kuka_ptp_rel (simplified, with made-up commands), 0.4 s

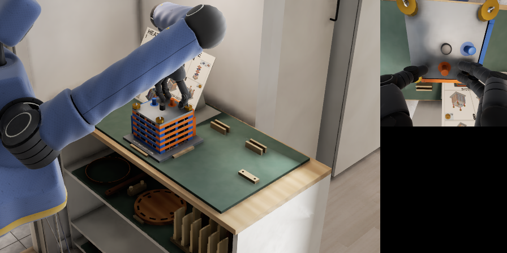R joints 120 12 -109 107 -68 25 81, 665 99 167, -1 3 -100, -24 97 3, 63, tips 0 -45 167, 15 40 169, -15 41 169. Torso joints 609. Camera -184 -1652 1247, 40 75 -52, 89 -46 0

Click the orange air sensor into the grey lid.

PTP_REL {A1 2.34, A2 0.10, A3 0.80, A4 -0.76, A5 -0.93, A6 2.81, A7 -0.65}
GRIP(61.4)
SET_thumb({thumb_x 0.0, thumb_y 2.9, thumb_z 2.0})
